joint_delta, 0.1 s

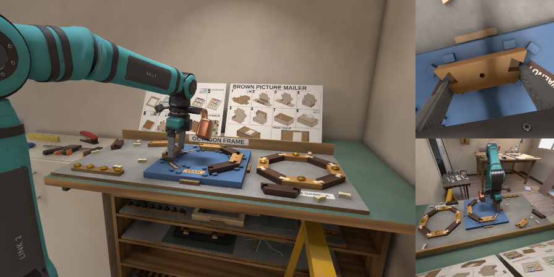R joints 1 -6 108 6 79 76, 592 17 61, -2 10 -99, 98 20 0, 87. Base. Camera -138 -461 338, 87 42 -26, 44 -90 1

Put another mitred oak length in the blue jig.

R501501502500498499490 B500500500
